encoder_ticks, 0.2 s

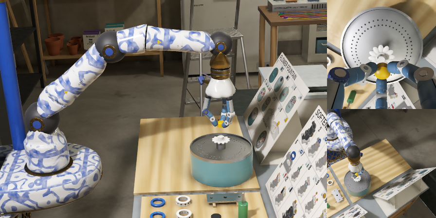R joints 11 40 6 57 -3 83 -9, 625 -79 189, 0 0 -100, 100 5 0, 19, tips 0 -16 146, 16 9 146, -15 9 146. Torso joints 509. Base. Camera 375 -1635 879, 4 93 -38, 100 -7 -5
2171,2506,2111,2692,2008,2996,1948,19,0,-16,146,16,9,146,-15,9,146,509,0,0,2048

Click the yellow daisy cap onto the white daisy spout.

2171,2506,2111,2695,2008,2993,1948,4,0,-2,139,-1,-1,136,4,-2,135,509,0,0,2048
